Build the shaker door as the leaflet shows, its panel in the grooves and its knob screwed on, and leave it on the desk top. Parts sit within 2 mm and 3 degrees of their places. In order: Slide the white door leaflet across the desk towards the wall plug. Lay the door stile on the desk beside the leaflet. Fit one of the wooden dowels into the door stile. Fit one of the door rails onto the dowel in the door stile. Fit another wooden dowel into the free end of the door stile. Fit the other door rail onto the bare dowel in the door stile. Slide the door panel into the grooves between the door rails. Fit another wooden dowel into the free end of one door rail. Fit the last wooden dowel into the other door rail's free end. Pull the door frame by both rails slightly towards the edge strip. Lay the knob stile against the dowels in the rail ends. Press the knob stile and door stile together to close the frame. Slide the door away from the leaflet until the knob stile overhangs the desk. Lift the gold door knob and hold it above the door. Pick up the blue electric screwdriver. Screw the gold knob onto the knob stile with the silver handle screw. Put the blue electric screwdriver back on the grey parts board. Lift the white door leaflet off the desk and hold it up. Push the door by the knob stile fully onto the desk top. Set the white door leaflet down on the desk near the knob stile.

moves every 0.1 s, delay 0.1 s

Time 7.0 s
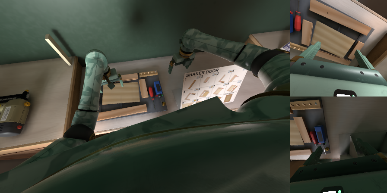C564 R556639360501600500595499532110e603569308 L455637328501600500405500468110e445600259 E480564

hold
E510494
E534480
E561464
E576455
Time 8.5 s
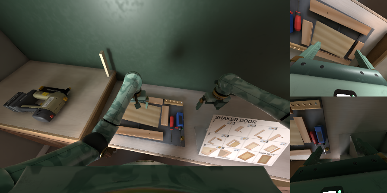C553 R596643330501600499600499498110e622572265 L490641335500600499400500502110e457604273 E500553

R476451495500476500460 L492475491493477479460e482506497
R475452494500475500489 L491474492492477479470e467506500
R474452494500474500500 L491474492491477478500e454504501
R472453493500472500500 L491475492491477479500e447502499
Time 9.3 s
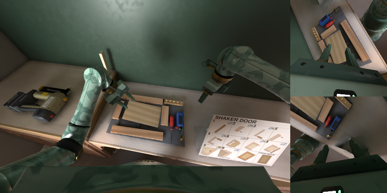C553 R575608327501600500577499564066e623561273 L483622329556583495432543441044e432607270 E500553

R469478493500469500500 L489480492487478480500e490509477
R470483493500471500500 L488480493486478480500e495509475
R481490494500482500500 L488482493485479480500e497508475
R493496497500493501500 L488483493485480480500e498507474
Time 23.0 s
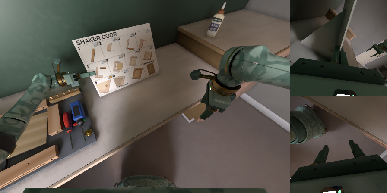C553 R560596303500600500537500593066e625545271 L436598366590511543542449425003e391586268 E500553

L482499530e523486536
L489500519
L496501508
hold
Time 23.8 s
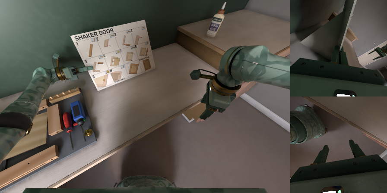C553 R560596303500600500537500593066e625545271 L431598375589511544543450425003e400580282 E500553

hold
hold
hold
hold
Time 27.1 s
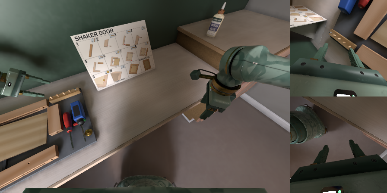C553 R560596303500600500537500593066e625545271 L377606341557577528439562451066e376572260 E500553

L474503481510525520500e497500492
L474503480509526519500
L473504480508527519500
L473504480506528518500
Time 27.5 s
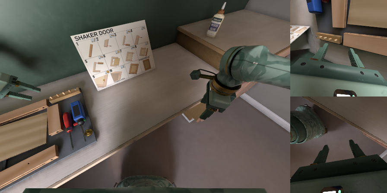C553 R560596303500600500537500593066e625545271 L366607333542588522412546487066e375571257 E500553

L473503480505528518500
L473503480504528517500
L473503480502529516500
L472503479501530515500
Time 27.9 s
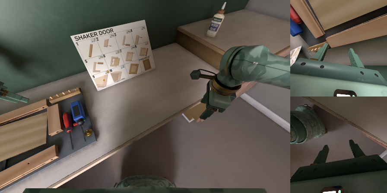C553 R560596303500600500537500593066e625545271 L355609326529594516406525523066e373571255 E500553

L472503479500530514500e500501497
L472503478498531514500
L473503479497531513500
L474502481497529511500
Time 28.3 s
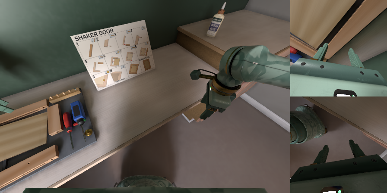C553 R560596303500600500537500593066e625545271 L344610318514599507422507562066e373571253 E500553

L477502483497525510500
L484501488497518507500
L491500493498510505500
L496500497499504502500
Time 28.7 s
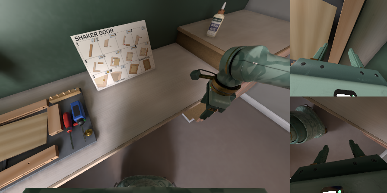C553 R560596303500600500537500593066e625545271 L334611311502600500449501586066e372570251 E500553

L499500499500501501500
hold
hold
L499514501
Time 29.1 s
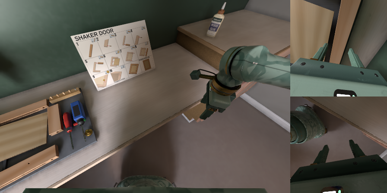C553 R560596303500600500537500593066e625545271 L333611310500600500451500587066e372570251 E500553

L497528502501501500500
L498533502
L499527501
L500516500
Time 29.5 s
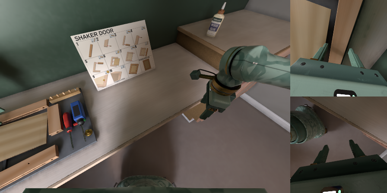C553 R560596303500600500536500593066e625545271 L332620311500600501451500587066e374573252 E500553

L500505499
L500500499
hold
L500499500500500500460
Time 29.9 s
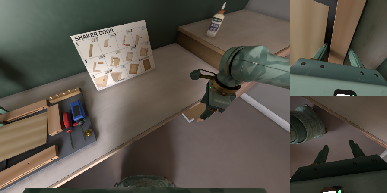C553 R560596303500600500537500593066e625545271 L332625311500600501452499587066e375575252 E500553

L500499500500500500460
L500500499500500500460
L500500499500500500490
L500500499500500500490
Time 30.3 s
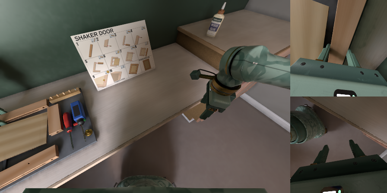C553 R560596303500600500537500593066e625545271 L332625311500600501452499587050e374575252 E500553

L500500500500500500490
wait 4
L501485499
L503471500e496494499
L513466503500501500500
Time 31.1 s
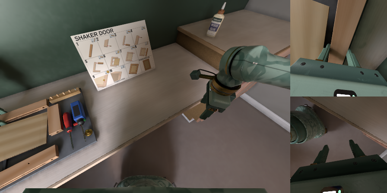C553 R560596303500600500537500593066e625545271 L333623311500600500452500587050e374574252 E500553

L526472507500502500500
L540479511500504500500
L551485514500505500500
L558488515500506499500
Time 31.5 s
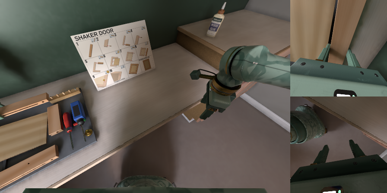C553 R560596303500600500537500593066e625545271 L342612314499600501454499589050e373573250 E500553

L560489516500506499500e499498502
L559488516500506499500e500497507
L559489516500506499500e501495512
L559489515500505499500e503495516
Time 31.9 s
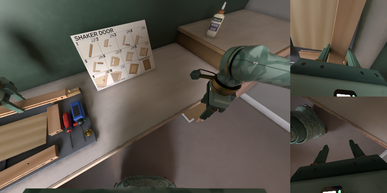C553 R560596303500600500537500593066e625545271 L366608319499600500461499592050e373572250 E500553

L560491515501505499500e505496520
L560493516501506499500e506494523
L559496516500506499500
L560497516500506499500
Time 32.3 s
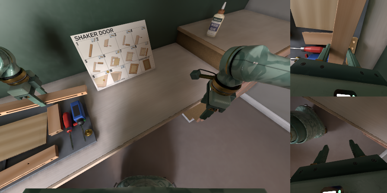C553 R560596303500600500537500593066e625545271 L390605325499600500468499595050e374570258 E500553

L560498516501506499500
L560499516501506499500
L560499516500505499500
L560500516500505499500
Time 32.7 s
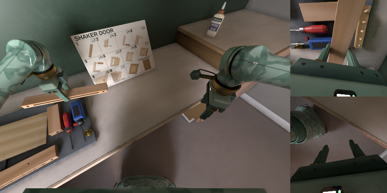C553 R560596303500600500537500593066e625545271 L414605331500600500476500597050e382571270 E500553

L559500516501506499500
L559502516501506500500e532498532
L558504516501506500500
L558506515500506499500
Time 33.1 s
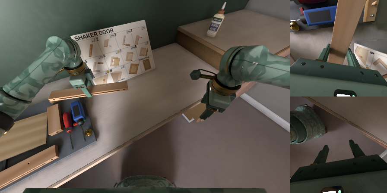C553 R560596303500600500537500593066e625545271 L439606337500600500484500599050e395571284 E500553

L559508515500505499500
L558509516501505500500
L558510516501506500500e554509517
L558510515501506499500
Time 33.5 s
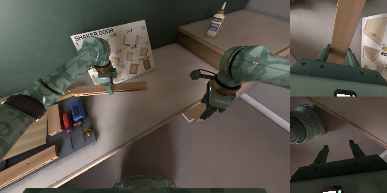C553 R560596303500600500537500593066e625545271 L463609343499600500491500600050e413572294 E500553

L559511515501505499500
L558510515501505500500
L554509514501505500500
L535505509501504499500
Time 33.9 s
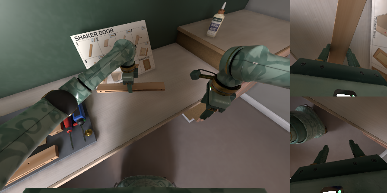C553 R560596303500600500537500593066e625545271 L487614349499600499499501600050e438574299 E500553

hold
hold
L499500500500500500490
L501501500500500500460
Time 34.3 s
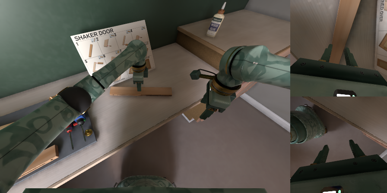C553 R560596303500600500536500593066e625545271 L496616352500600500503500600040e447572299 E500553

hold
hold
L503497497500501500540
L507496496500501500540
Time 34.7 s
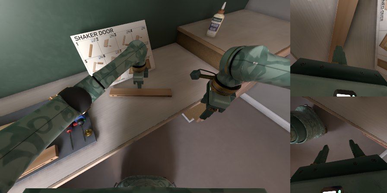C553 R560596303500600500537500593066e625545271 L496616352500600500503500600000e447572299 E500553

L506497497500501500540
L502499498500500500526
hold
hold
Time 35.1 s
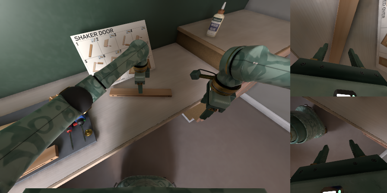C553 R560596303500600500537500593066e625545271 L498615351500600500504500600066e448572299 E500553

hold
L500508500
L500517500
L501522500
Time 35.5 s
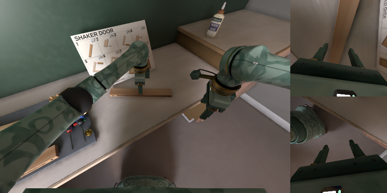C553 R560596303500600500537500593066e625545271 L498618351500600500504500600066e448572299 E500553

L501522500
L501521499
L500520499
L500512499
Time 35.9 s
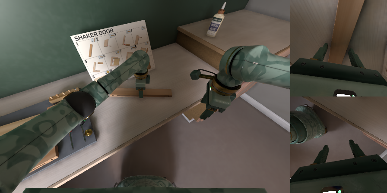C553 R560596303500600500537500593066e625545271 L498627351500600500504500600066e449575297 E500553

L500504500
hold
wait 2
L500501500501500500460
L500501500501500500460
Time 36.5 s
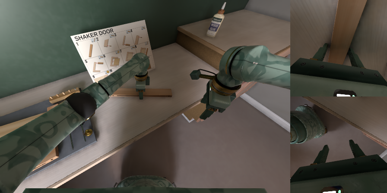C553 R560596303500600500537500593066e625545271 L498629351500600500504500600066e450576297 E500553

L500501501501499500460
L500501501500500500490
L500501501501500500490
L500501500501500500490
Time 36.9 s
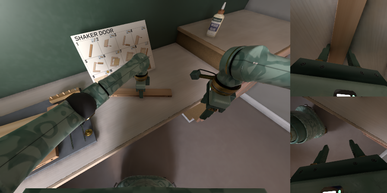C553 R560596303500600500537500593066e625545271 L498629351500600500504500600050e450576297 E500553

hold
hold
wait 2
L500488500
L499476500
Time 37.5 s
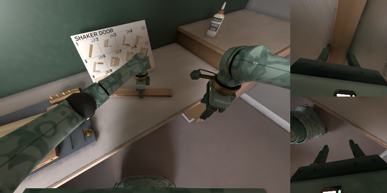C553 R560596303500600500537500593066e625545271 L498629350500600500504500600050e450576297 E500553

L495467502500499500500
L492469502
L493480502
hold
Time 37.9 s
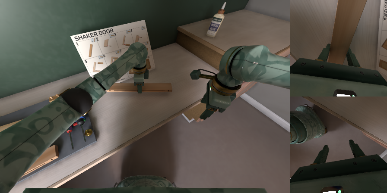C553 R560596303500600500537500593066e625545271 L496617351500600500503500600050e447572299 E500553

hold
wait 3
L500498499
hold
L500498499
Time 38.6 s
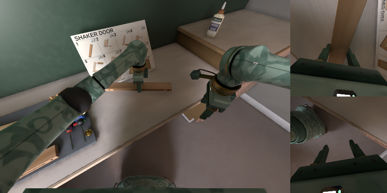C553 R560596303500600500537500593066e625545270 L496616351500600500503500600050e447572299 E500553

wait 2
B501497503
B503490513
B507479527
B512468542
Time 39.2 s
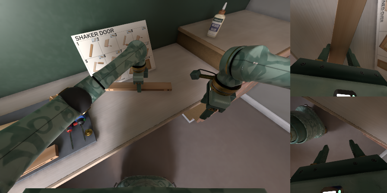C553 R560596303500600500537500593066e625545271 L496616351500600500503500600050e447572299 E500553

B516458555
B518451565
B521446572
B522443576
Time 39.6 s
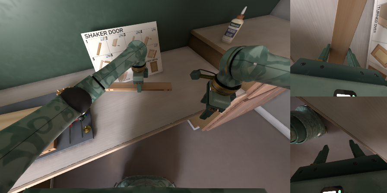C553 R560596303500600500537500593066e625545271 L496616351500600500503500600050e447572299 E500553

B523442577
B522444574
B521448569
B518454561
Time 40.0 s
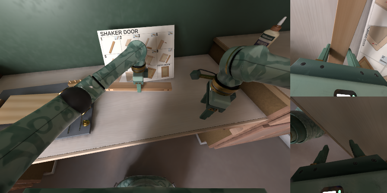C553 R560596303500600500537500593066e624545271 L496616351500600500503500600050e446572299 E500553

B514462550
B510472537
B506483523
hold
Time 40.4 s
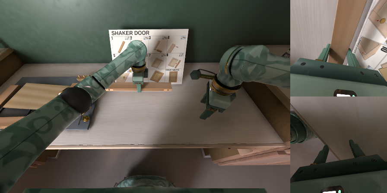C553 R560596303500600500536500593066e624545270 L495616351500600500503500600050e446572299 E500553

hold
hold
hold
hold
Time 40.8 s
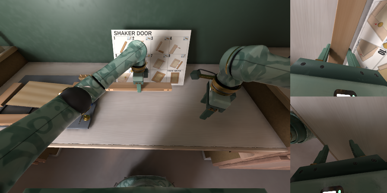C553 R560596303500600500537500593066e625545271 L496616351500600500503500600050e447572299 E500553

hold
hold
L500516501500501500500
L500531502
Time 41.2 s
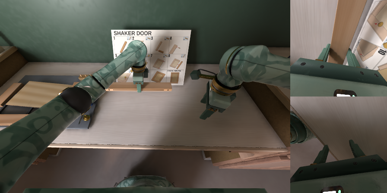C553 R560596303500600500537500593066e625545271 L496617352500600500503500600050e447572299 E500553

L500531501501501500500
L499518500501501500500
L499508499
hold
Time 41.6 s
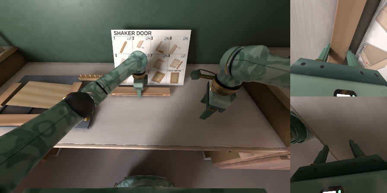C553 R560596303500600500537500593066e625545271 L496628352500600500505500600050e448576297 E500553

hold
hold
L500499500500500500516
hold
hold
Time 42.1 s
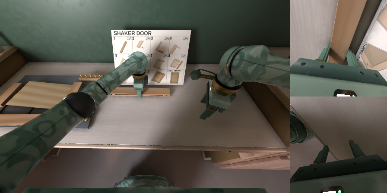C553 R560596303500600500537500593066e625545271 L496628352500600500505500600055e448576297 E500553

hold
hold
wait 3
L497478500501499500500
L492460502501496499500
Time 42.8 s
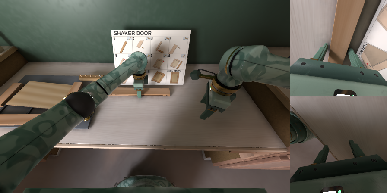C553 R560596303500600500537500593066e625545271 L496628352500600500505500600066e449576297 E500553

L478461507503489495500
L463477513505482491500
L450489517507476489500
L444494519508474488460
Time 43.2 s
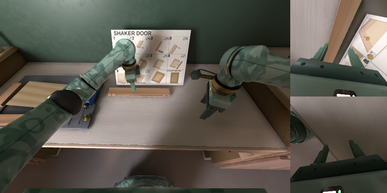C553 R560596303500600500537500593066e625545271 L485614356508599506486495599066e438574298 E500553

L442495520509473487460
L442495521509472487460
L441495521508472487500
L441495521508472487500
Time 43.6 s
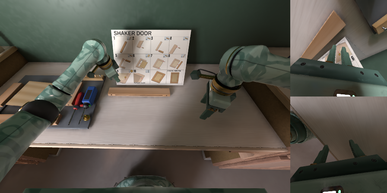C553 R560596303500600500537500593066e625545271 L461612366520595524447490584018e418579292 E500553

L441495521509473488500
L442495521509473488500
L445495519508475489500
L452496516507478490500
